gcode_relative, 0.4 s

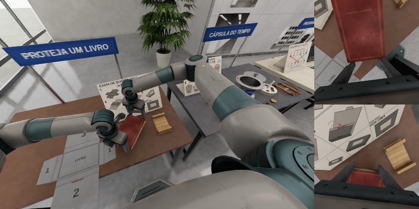R 584 -55 90, 4 -4 -100, -64 -77 1, 89. L 406 91 88, -4 3 -100, -64 -77 0, 90. Base. Camera 131 -28 687, 63 -24 -74, -36 -93 0

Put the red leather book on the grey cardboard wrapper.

T1 G91 G1 X-25.0 Y60.0 Z-0.7 A-0.1 B0.1 C-12.3 S89.0
T2 G91 G1 X9.1 Y89.3 Z-1.1 A0.2 B0.0 C-12.3 S89.9
